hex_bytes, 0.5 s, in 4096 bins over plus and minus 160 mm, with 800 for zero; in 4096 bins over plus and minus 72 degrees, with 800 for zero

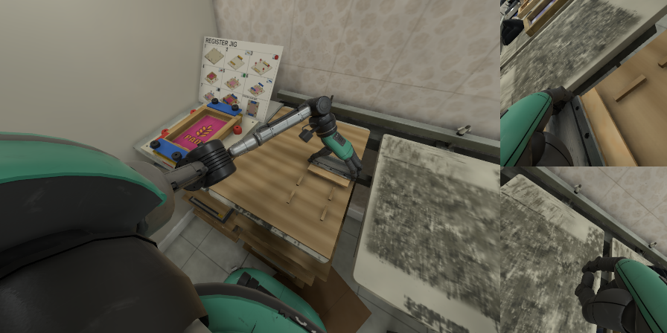R 504 309 34, 0 100 0, 68 0 74, 0, tips 33 78 95, 29 110 121, 5 40 64, -10 38 58, -22 38 55. L 248 460 352, 1 100 -1, -81 1 58, 96, tips 16 25 116, 21 -119 115, 4 -118 118, -12 -118 115, -28 -113 96. Base. Head 33 44. Camera 1277, -4 77 63, 100 5 0

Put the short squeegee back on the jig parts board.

800800800800800800FFF8008008008008008008008008008008008008008008007FD7FF82D80080080000083689A7C780274D7B67FE7617D47F17637C5800800800800800800800800
